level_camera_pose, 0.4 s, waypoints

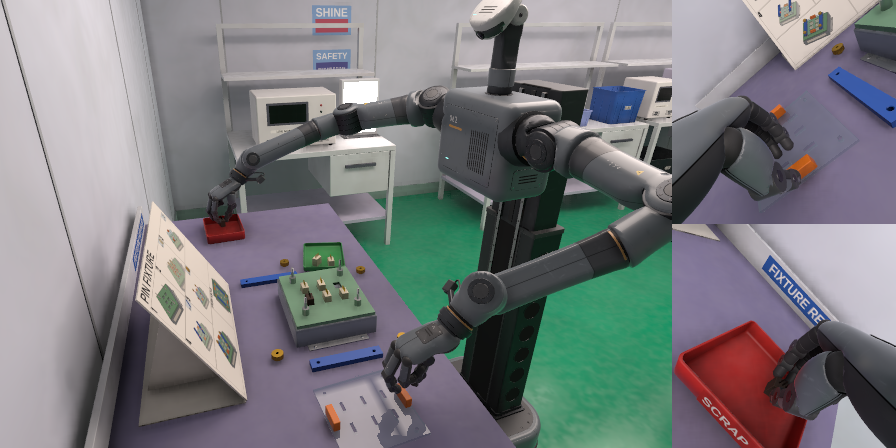R -380 628 1369, -11 99 -6, -82 -12 -56, 11, tips 16 33 123, 25 61 124, 6 60 125, -14 43 56. L 131 619 631, -12 99 -4, 95 13 30, 24, tips 17 -27 124, 25 -67 124, 6 -67 124, -13 -41 66. Camera 1521, 0 43 90, 100 0 0
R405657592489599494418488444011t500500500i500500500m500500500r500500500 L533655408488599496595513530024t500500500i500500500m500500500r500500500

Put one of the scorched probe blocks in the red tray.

R405659592489599494418488444014t500498500i500501500m500501500 L533655408488599497595513530024
